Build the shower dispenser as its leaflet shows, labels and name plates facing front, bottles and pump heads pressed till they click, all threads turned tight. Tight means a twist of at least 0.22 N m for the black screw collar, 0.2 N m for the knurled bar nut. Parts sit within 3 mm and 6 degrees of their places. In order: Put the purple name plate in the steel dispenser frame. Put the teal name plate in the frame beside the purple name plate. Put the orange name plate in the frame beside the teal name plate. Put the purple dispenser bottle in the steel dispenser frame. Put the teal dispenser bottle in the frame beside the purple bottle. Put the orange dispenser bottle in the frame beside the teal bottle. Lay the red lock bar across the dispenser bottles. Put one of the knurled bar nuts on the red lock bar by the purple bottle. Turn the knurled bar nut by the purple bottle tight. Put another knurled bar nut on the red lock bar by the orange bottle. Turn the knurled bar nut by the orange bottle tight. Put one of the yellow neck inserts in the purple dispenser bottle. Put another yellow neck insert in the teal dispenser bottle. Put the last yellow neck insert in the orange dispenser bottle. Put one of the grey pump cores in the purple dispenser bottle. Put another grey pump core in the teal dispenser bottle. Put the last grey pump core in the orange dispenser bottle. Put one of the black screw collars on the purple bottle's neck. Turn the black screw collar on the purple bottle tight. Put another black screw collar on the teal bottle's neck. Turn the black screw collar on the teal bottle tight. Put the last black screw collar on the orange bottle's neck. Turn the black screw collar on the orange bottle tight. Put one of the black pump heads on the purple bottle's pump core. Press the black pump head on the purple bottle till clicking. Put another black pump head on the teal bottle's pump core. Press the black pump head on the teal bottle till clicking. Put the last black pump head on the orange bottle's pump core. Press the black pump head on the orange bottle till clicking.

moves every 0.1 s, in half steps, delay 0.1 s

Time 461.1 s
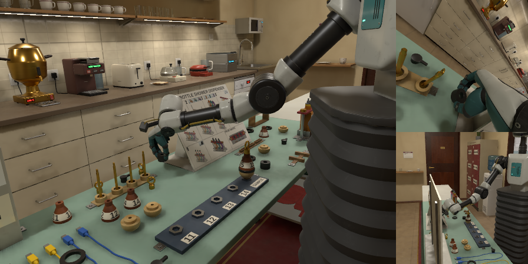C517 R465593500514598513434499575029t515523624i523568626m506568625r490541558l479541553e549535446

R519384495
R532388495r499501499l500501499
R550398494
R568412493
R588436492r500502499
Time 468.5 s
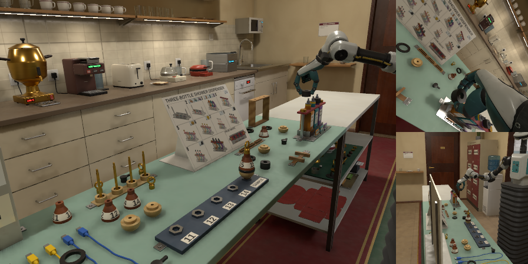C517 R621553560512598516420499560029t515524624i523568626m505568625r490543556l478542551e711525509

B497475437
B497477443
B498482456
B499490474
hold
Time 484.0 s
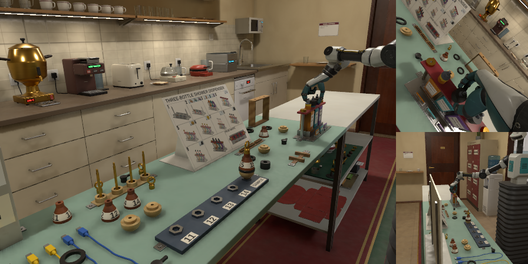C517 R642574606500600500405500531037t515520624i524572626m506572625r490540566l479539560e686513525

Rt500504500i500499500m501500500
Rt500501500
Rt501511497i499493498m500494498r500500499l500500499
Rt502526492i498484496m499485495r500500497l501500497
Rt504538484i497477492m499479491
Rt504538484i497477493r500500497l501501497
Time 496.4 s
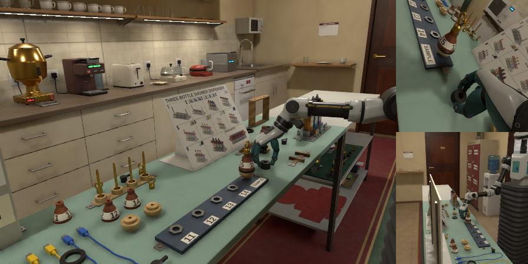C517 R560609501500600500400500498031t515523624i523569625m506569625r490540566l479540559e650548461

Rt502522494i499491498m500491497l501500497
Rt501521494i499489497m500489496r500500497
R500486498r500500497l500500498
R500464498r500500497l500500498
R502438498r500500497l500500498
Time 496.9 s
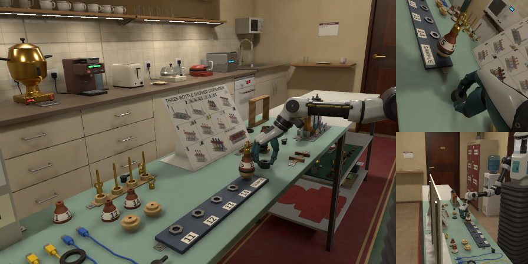C517 R560606502500600500400500498029t515525624i524569625m506568625r490540561l479540555e650548461

R504414499
R512402510r500501497l500501498
R525398530500502500500
R543410552500504498500
R556432572500504498500r500501498l500501498
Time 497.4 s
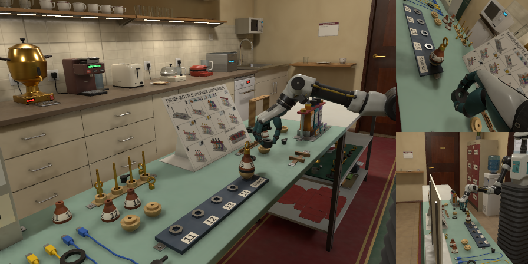C517 R565585507500600500400500499029t515525624i524569625m506568625r490541558l478541553e654549466

R566452582500504498500
R571462588500504500500
R571464588500506500500r499502499
R571464586
R571464586500504500500
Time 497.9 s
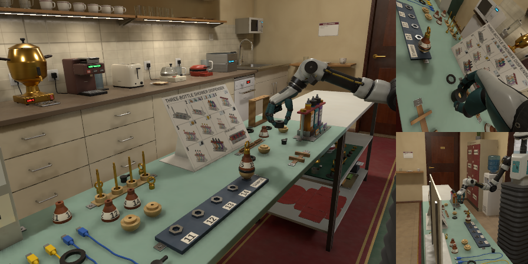C517 R582575529500600501400500503029t515525624i524569625m506568625r490543556l478542551e672543489

R571466586500504500500
R571464588498506500500
R571466588498506500500
R569464588500506500500
R569466588500506500500
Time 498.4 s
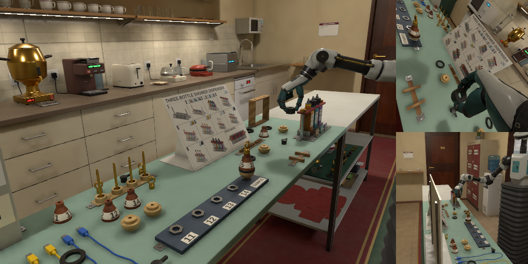C517 R601566554500600500400500508029t515525624i524569625m506568625r490543556l478542551e691526509

R569464588
R571464588500504500500
R571464588502506500500
R571464588
R571466588500504500500
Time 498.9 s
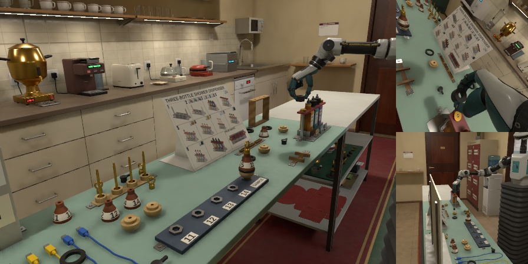C517 R619558577500600500401500512029t515525624i524569625m506568625r490543556l478542551e701506520

R569466586500504500500
R561476575500504500500
R551494563502504500500
R535516541
R517530517
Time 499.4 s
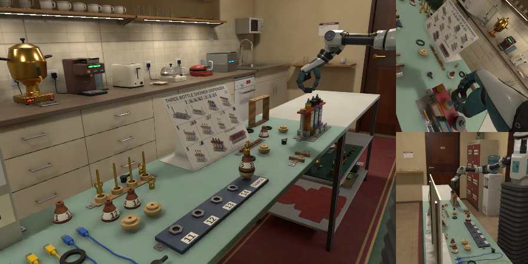C517 R631557593500600500401499515029t515525624i524569625m506568625r490543556l478542551e696502523

R504526501
R501512496
R501500496
hold
hold
hold
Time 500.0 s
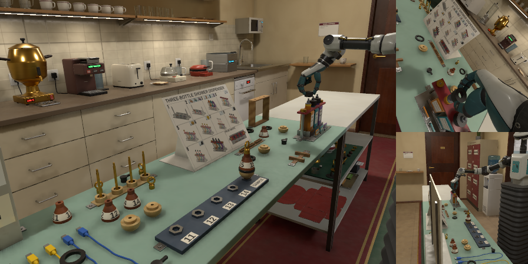C517 R631560594500600501401500515029t515525624i524569625m506568625r490543556l478542551e694504522

hold
R499496494
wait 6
R501510496
R503526495
R501534496
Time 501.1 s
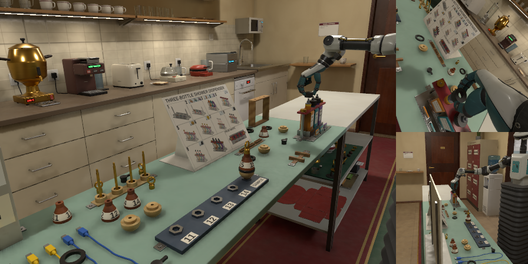C517 R632563593500600500401500515029t515525624i524569625m506568625r490543556l478542551e694506522

R500528498500500500500
R499520496
R501516496
R501514494
R501512496
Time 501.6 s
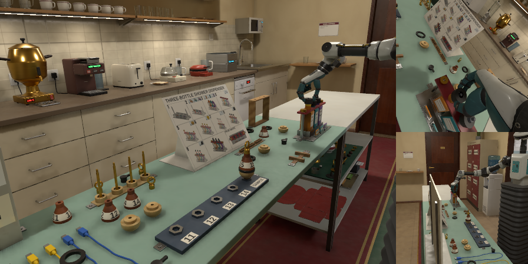C517 R632570593500600500401500515029t515525624i524569625m506568625r490543556l478542551e690509521

R501510496
R499508496500504500500
R502504498500526500500
R502500498500550498500
R503500495502564500500
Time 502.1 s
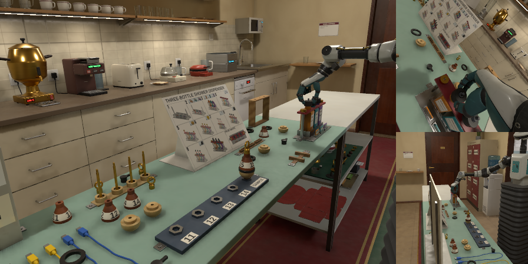C517 R632572594500600500405500530029t515524624i524569625m506568625r490543556l478542551e694510519

R501498496500554500500
R501498496500530502500
R499498496500512500500
R499498496
hold
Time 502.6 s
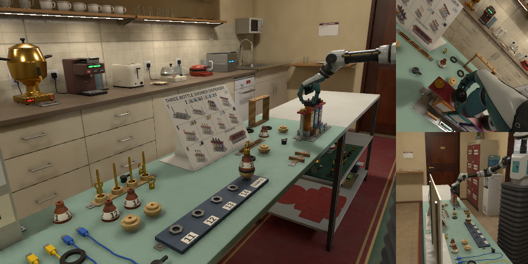C517 R632572593500600500415500553029t515524624i524569625m506568625r490543556l478542551e701510518

Rt502517496i499492498m500491497
Rt501506499i499497499m500497499
Rt500499500i500501500m500501500
Rt500497500i500503500m500503500
Rt500496500i500505500m500505500
Rt500493500i500508500m500508500r500499502l500499501
Rt500495500i500505500m500506500r500498506l501498505
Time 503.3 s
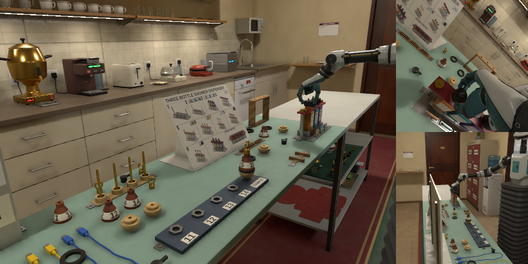C517 R632572593500600500415500553043t514518624i524576625m506576625r490542557l478541551e701510518

Rr500498504l500499504
R500494498r500499507l500499503
R489492506r500499505l501498503
R475488510
R464490502r500500502l501499502
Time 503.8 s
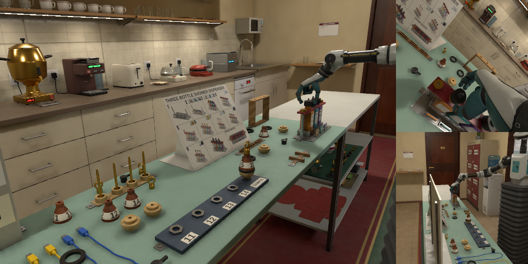C517 R629571595500600500415500553050t514512624i524577625m506578625r490540565l479538557e697512518

R464492490500500500500t501502500l500500501
R462494490t502507500r500500501l500501501
R460494502t503512500
R464494518t502515500l500501501
R475496530t498518499
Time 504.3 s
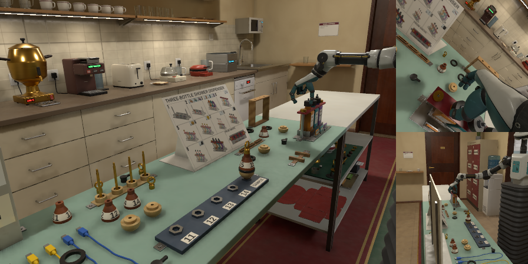C517 R621571595500600499415500553050t522512625i524577625m506578625r490540566l478539559e687517517

R494496537t494517499
R514498534t491510499
R530498521t494501500
R537496506t497496500
R539494490t498493500
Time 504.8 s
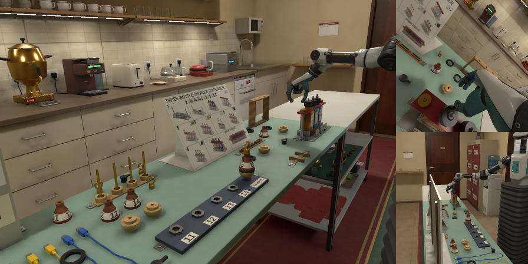C517 R625571602500600500415500553035t513528623i524577625m506578625r490540566l478539559e681514519

R532496474t500491501
R518498463t502487501
R505498457t505487502
R485498458t509489502
R470498464t512495501
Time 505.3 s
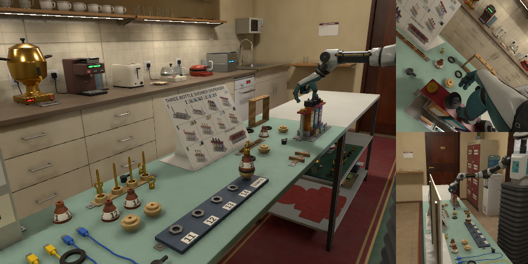C517 R628571595501600500415500553054t510508624i524577625m506578625r490540566l478539559e694514518

R459496482t511501501
R455498499t509506500
R464496518t504509500
R476498528t500512500
R495496533t497513500
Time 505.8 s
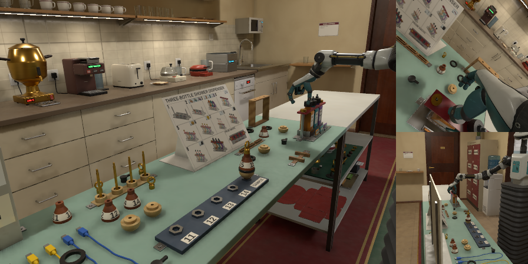C517 R620571597500600499415500553050t526512624i524577625m506578625r490540566l478539559e683517517

R512496535t495510500
R530496525t493507500
R538498510t490500500
R541498491t488496500
R537500476t488490501
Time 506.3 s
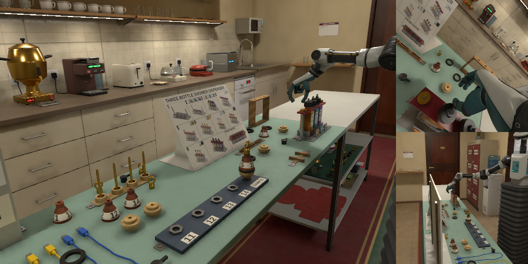C517 R625571602500600500415500553032t517530622i524577625m506578625r490540566l478539559e682514519

R524500462t493485501
R507500454t498483502
R487500456t504485502
R470498466t508490501
R461498482t512497501
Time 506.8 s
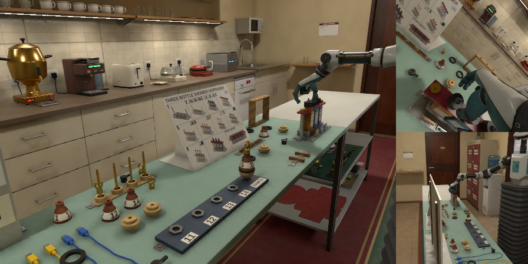C517 R627572595501600500415500553055t505507624i524577625m506578625r490540566l478539559e694515517

R457498499t512504501
R464498516t510510501
R474498529t505515500
R492498536t499518500
R510498537t496518500
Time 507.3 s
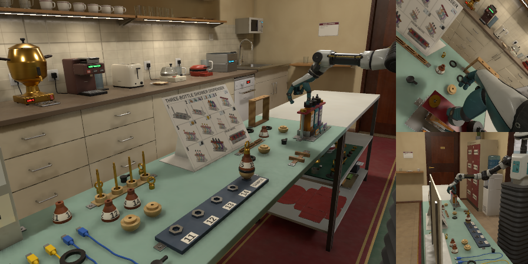C517 R620572598500600499415500553051t528511624i524577625m506578625r490540566l478539559e680517517

R529498526t492512500
R538498512t491504500
R541498491t489498500
R537498476t488492501
R524498462t490486502
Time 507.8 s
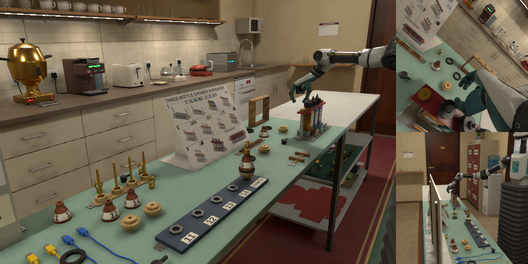C517 R627572601500600500415500553030t513533622i524577625m506578625r490540566l478539559e686514518

R507500454t496482502
R487500456t502482502
R470500464t507488502
R461498482t511495502
R457498499t513502501
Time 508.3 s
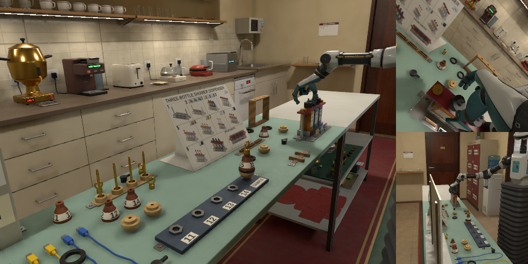C517 R626572594501600500415501553059t506503624i524577625m506578625r490540566l478539559e692516517

R462500516t513509501
R472500529t509517501
R490498536t501520500
R508498535t494521500
R527498528t490516499
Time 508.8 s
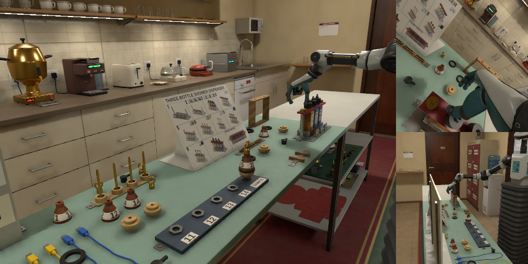C517 R621572601500600499416500553040t526522624i524577625m506578625r490540566l478539559e678516518

R541498514t488507499
R541498491t490499500
R537496476t491493501
R520498462t494489502
R509500456t498482503
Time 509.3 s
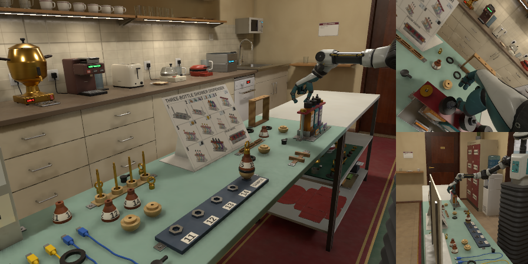C517 R628572599500600501415500553029t507533621i524577625m506578625r490540566l478539559e689514518

R500498462498486500500t503480503
R501498471496472501500t506476504
R514508473496462501500t510476504
R526514473498460500500t514481502
R525516482498460500500t515486501
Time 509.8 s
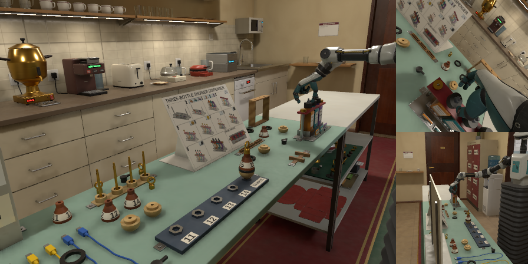C517 R631573594501600500405501533053t512509624i524577625m506578625r490540566l478539559e693512519

R511502494500462502500t505503500
R499498494498472502500t499509500
Rt497510500
Rt498506500
hold
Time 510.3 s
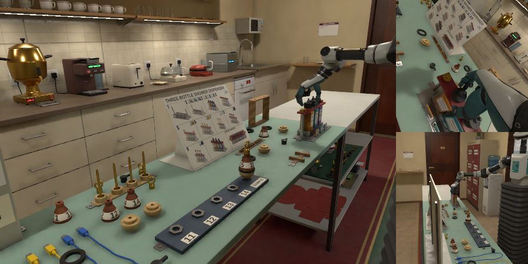C517 R632574593500600499401500514047t515515624i524577625m506578625r490540566l478539559e687511520

hold
hold
Rt500504500i500496500m500496500
R499496496
Rt500504500i500496500m500496500
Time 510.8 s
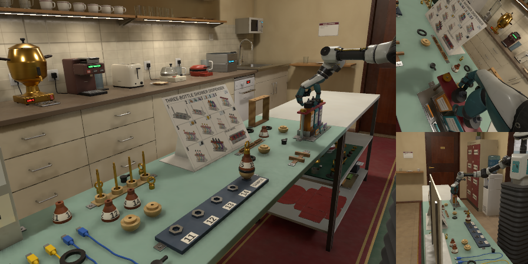C517 R632574593500600499401500514041t515518624i524574625m506575625r490540566l478539559e687511520

Rt500504500i500496500m500496500
Rt500504500i500496500m500496500
Rt500504500i500496500m500496500
Rt500504500i500501500m500496500
Rt500505499i499498500m500498500
Rt501521494i498490498m500491497r500500498l501500499
Rt503534487i498483495m499484493r500500497l501500497
